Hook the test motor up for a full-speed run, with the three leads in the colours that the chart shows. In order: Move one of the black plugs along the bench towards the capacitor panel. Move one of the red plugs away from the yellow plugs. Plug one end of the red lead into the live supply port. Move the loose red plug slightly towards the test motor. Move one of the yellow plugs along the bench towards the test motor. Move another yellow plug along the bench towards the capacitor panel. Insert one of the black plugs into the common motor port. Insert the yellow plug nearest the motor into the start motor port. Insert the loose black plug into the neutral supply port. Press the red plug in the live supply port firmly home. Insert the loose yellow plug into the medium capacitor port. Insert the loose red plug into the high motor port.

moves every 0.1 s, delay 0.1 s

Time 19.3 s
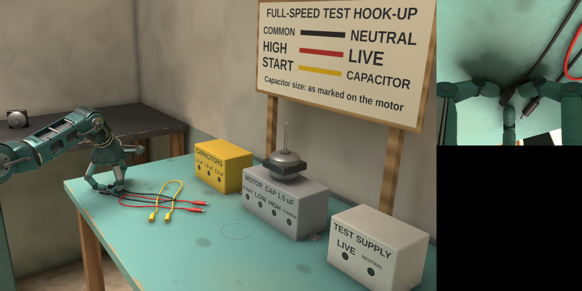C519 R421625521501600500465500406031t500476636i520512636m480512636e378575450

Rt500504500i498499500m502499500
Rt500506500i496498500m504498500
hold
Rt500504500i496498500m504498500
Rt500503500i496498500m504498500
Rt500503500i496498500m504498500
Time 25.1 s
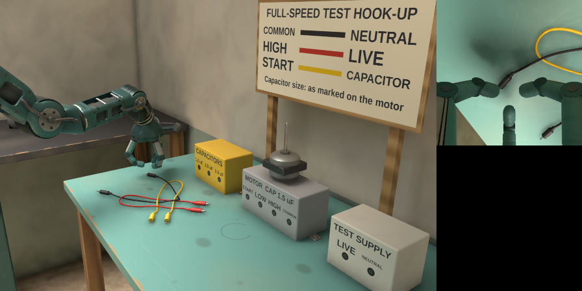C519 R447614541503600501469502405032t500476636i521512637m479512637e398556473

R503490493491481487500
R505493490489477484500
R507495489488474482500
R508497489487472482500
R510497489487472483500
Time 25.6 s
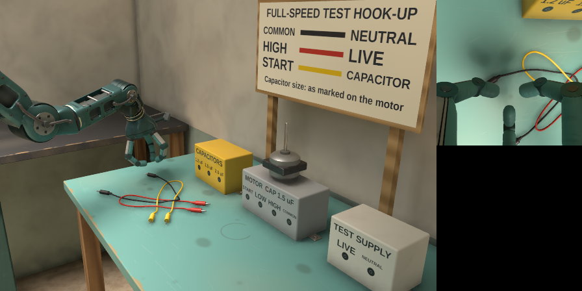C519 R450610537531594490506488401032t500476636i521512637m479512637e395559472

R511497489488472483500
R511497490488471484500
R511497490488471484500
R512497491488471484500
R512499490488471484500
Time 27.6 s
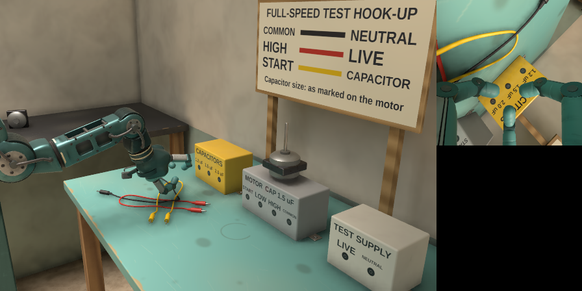C519 R473607514549551571516415550032t500476636i521512637m479512637e392572447

R509500487485470488500
R508500488485470488500
R507500488485470489500
R506501487484471489500
R505501487484471489500
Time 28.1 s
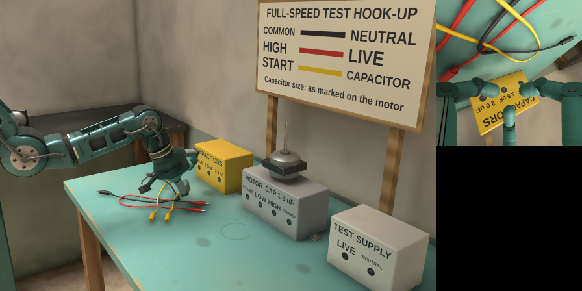C519 R477608508521563575467433566032t500476636i521512637m479512637e400568446

R505502487484470489500
R505502487484470490500
R504503487483471490500
R504503486483471490500
R504504486483471490500
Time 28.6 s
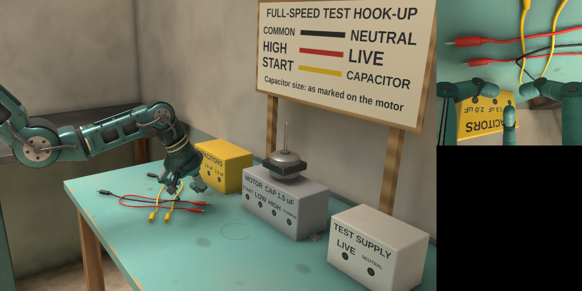C519 R479610500498581558424461552032t500476636i521512637m479512637e406564448

R505504485483471490500
R506504485483471491500
R507503486483471491500
R508505487483471490500
R509505488483471490500
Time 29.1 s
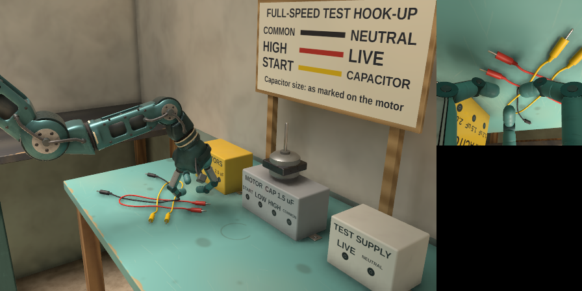C519 R482612492490596528402486513032t500476636i521512637m479512637e410561450

R508506489484474491500
R507506491487478492500
R505509494490483494500
R504509496493488496500
R502506498496494498500
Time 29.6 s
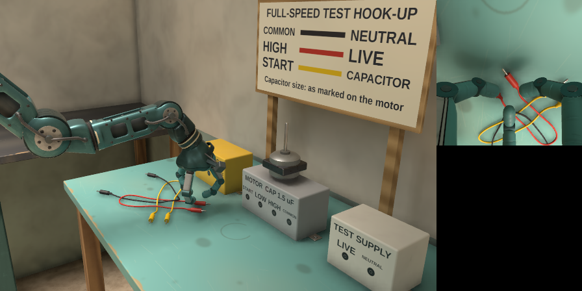C519 R486616487498600502403499475032t500476636i521512637m479512637e411560452

R501502499499498499500
hold
hold
R499508499501499500500
R499515498501498500500
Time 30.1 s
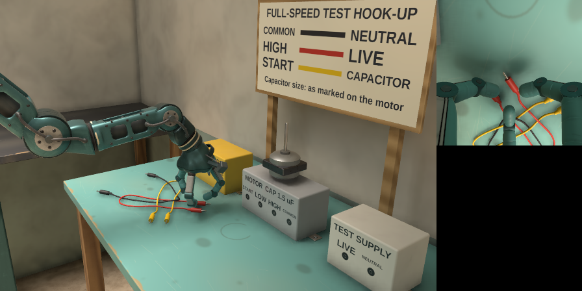C519 R486617487500600500404500471032t500476636i521512637m479512637e411560452

R499517498500498500500
R500513499
R500510500
R500507501
hold
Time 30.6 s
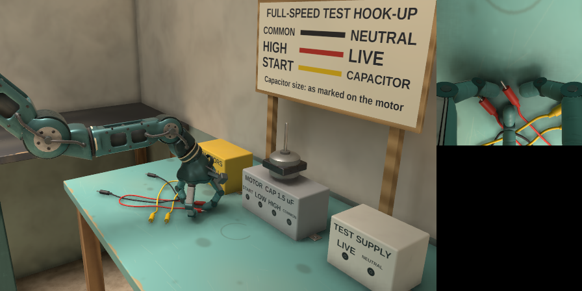C519 R486624486500600500405500469032t500476636i521512637m479512637e410560451

R500501500
hold
Rt500506500i496497500m504497500
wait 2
Rt500503500i496497500m504497500
Rt500503500i496498500m504498500
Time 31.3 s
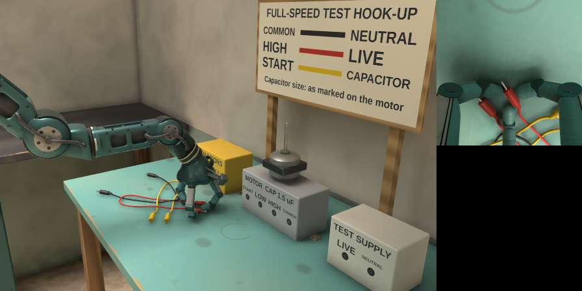C519 R486625486500600500405500469023t500481636i518510636m482510636e411560451

Rt500503500i496498500m504498500
Rt500504500i499500500m504497500
Rt500500499i498499499m502499499
Rt500501498i495497497m504498497
Rt500502497i493496495m505497495
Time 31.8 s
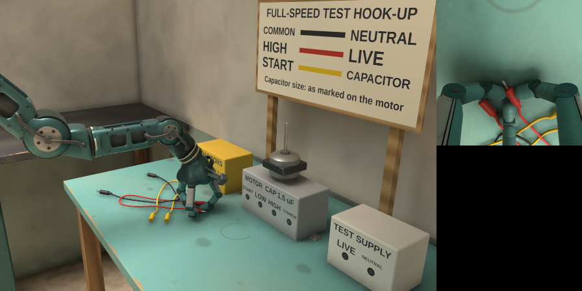C519 R486625486500600500405500469016t500485637i515509637m486508637e411560451

R500499500m505497496
R500496500t500503498i493496496m505497497
R500493500t500503499
R500491500
R500492500
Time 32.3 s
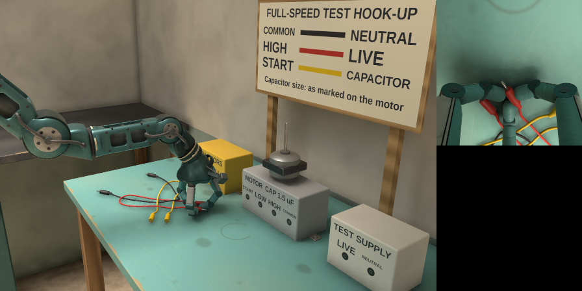C519 R486623486500600500405500469013t500486635i514508636m488507635e410560451

hold
hold
hold
hold
R494488499501504499500
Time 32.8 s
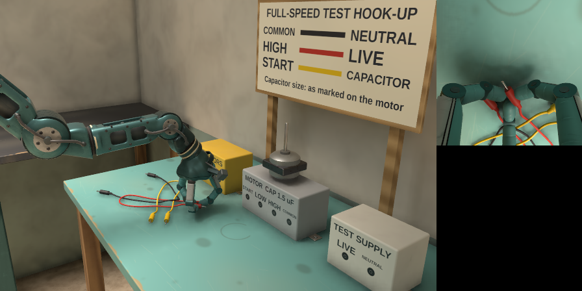C519 R486622486500600500405500469013t500486635i514508636m488507635e410560451

R488476499503510499500
R480466499505517499500
R474461499507522499500
R468464501508526500500
R465470503510527501500
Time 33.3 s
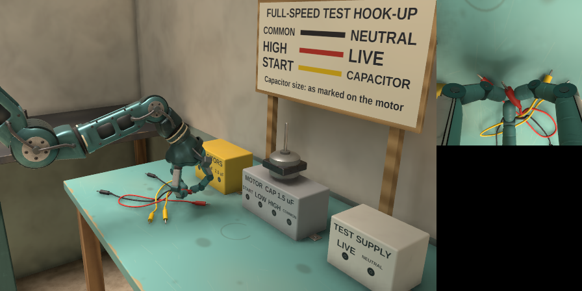C519 R479609486503600507401503490013t500486635i514508636m488507635e403566449

R463476506511526501500
R462479507512526501500
R462483510513526502500
R464485512514525503500
R468488515516524503500
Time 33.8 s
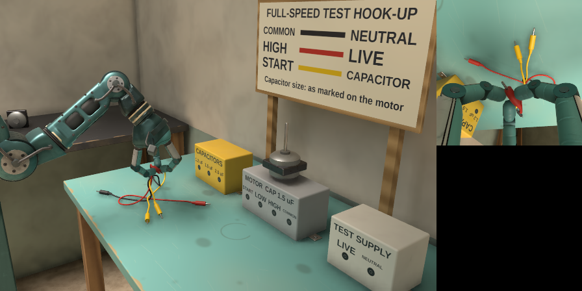C519 R460596489509596525407499537013t500486635i515508636m488507635e391572448

R472490517517523503500
R476493519519522504500
R478494520519521505500
R479495522520521506500
R480495523521520506500
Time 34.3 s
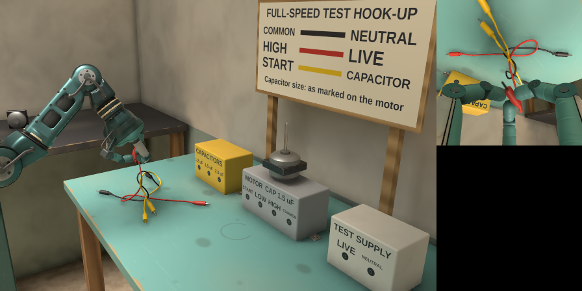C519 R446591498519586548430477568013t500486635i515508636m488507635e383575446

R479495525521519507500
R479496527521519508500
R477497530520519509500
R477498531519518510500
R476499534518518512500
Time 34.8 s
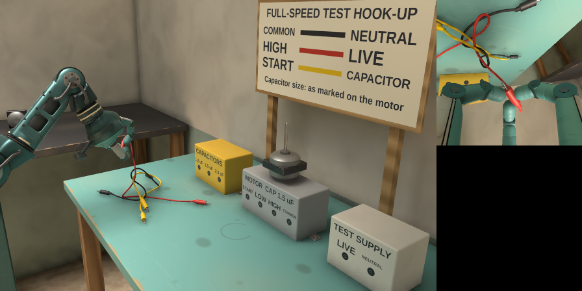C519 R435588512530567568461444573013t500486635i515508636m488507635e376577444

R476502536517518514500
R478505537514517517500
R481508535512516520500
R484510532510516522500
R485512528509517523500
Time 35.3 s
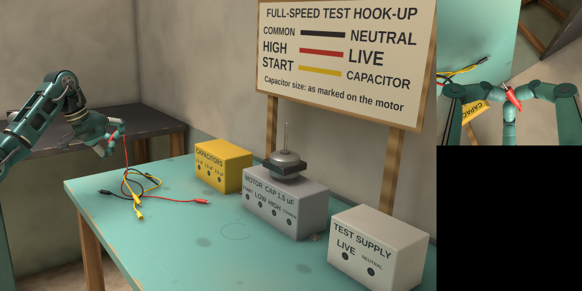C519 R423589531536557574502421561013t500486635i515508636m488507635e375576449

R487513523507517524500
R488513520504517524500
R489514517502517524500
R488516515500517524500
R487520513498518524500
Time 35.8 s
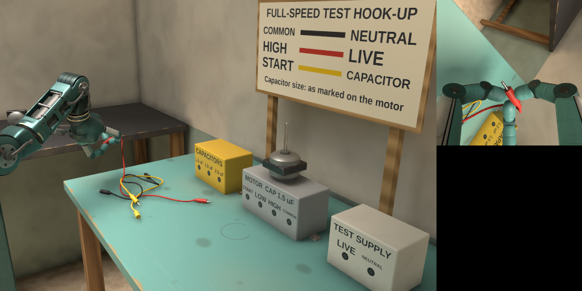C519 R416597543533565569551427545013t500486635i515508636m488507635e378572457

R486522511495518523500
R484527505490516521500
R484530500484512519500
R485531496479508517500
R486529493476503515500
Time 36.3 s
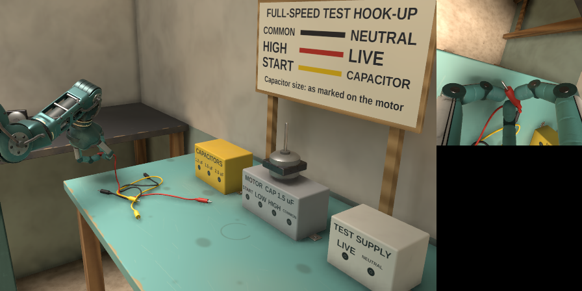C519 R408610546522584549585459532013t500486635i515508636m488507635e381568466

R487524490476498513500
R489519489478495511500
R491514490482494508500
R493510492487495506500
R496507494491496505500
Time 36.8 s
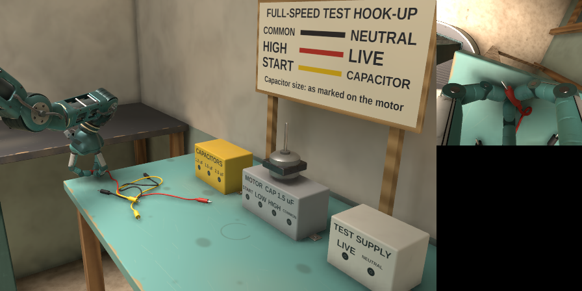C519 R401622541503599512590492543013t500486635i515508636m489507635e388554482

R497504495494497504500
R498502497496498502500
R499502498
Rt500499499i496498497m500500499
R500500500t500494501i502501499m495503501
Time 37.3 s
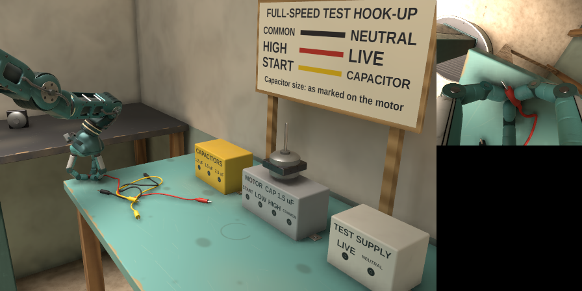C519 R400624538497600502588502548013t500486635i515508636m489507635e391545489

Rt500490502i506503500m491505502
Rt500491502i507504500m491505502
hold
Rt500498500i502501500
hold
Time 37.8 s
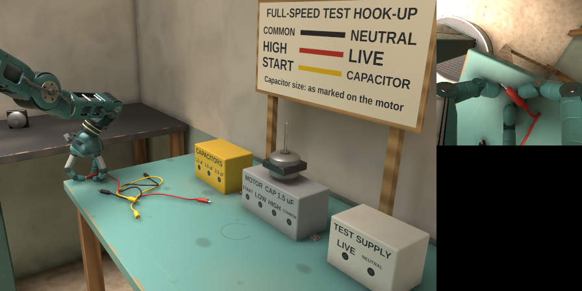C519 R400624538497600502588502548031t500476637i521512636m480512636e391545490

hold
R500499500
hold
hold
hold
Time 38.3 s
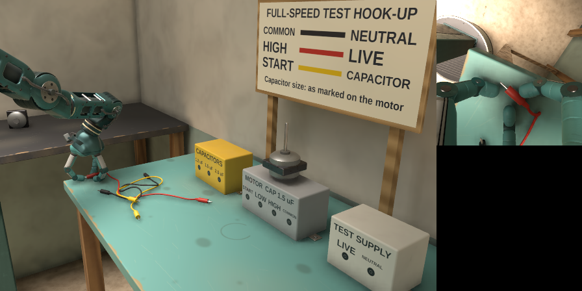C519 R400624538497600502588502548032t500475637i521512636m479512637e391545489

R500493499
R500487500
R500489501
hold
R500499500
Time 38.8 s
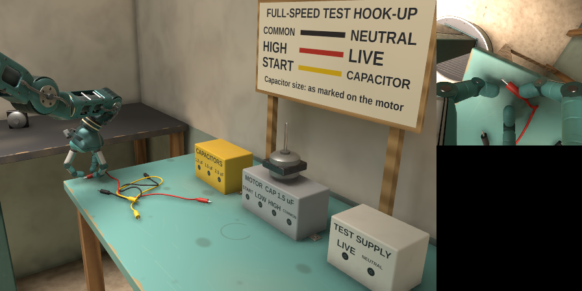C519 R400621539497600502588502548032t500475637i521512636m479512637e390547488

hold
hold
hold
R500495500e500495500
R500487500e500487500
R500479500e500481499
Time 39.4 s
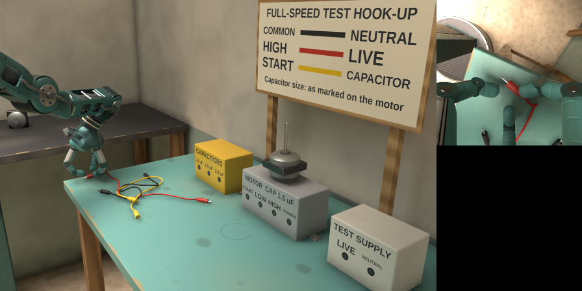C519 R400619539497600502588502548032t500475637i521512636m479512637e390546488

R500476500e499479499
R499479500e500479500
R499485500e500481501
Re500490501
hold
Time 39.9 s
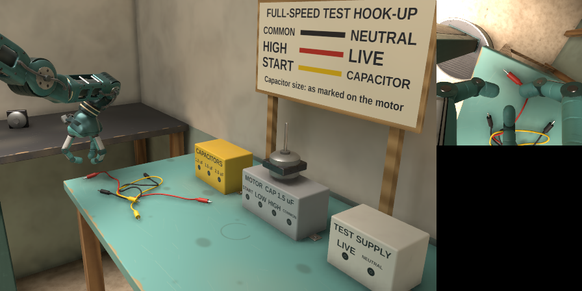C519 R400609539497600502588502548032t500475637i521512636m479512637e390536488

hold
hold
R510497505504494499500
R520494510508486498500
R528491513511479497500
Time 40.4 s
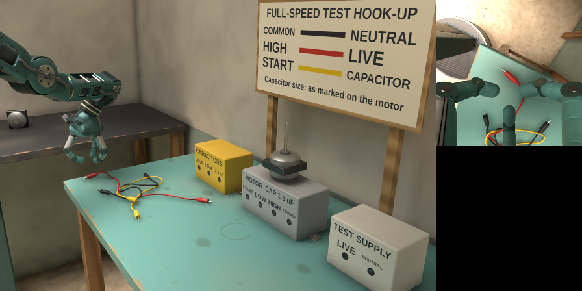C519 R402609540498600505585499553032t500475637i521512636m479512637e391535488

R530490512511474497500
R529490509511471496500
R526490505509470496500
R523491501508469496500
R521491499507469496500
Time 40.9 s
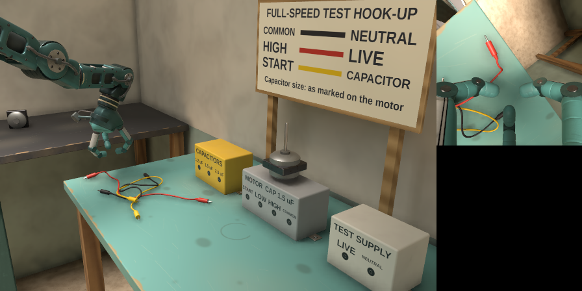C519 R417604545496597522550483585032t500475637i521512636m479512637e397527492

R519495494505468497500
R518496492503468497500
R516496489501468496500
R514498486500468495500
R513499482499468495500
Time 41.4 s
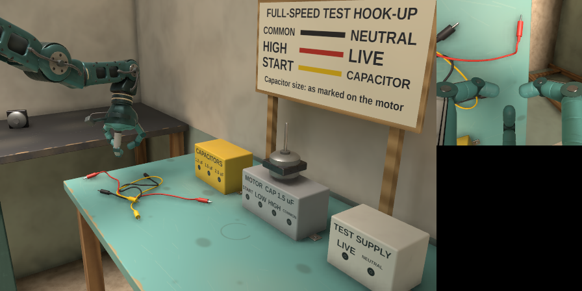C519 R426601542488596524496475597032t500475637i521512636m479512637e399528490

R512500479498468495500
R510501476497469495500
R508502473497469494500
R506502471497469494500
R505501469496469493500
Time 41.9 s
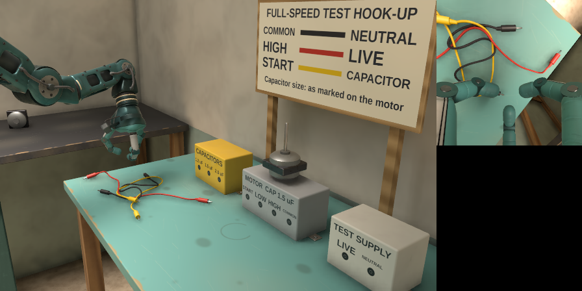C519 R432601529486598513442481579032t500475637i521512636m479512637e395540481

R504500468496470493500
R503500467496470492500
R503499472497473493500
R503499477498477494500
R504498483498482495500
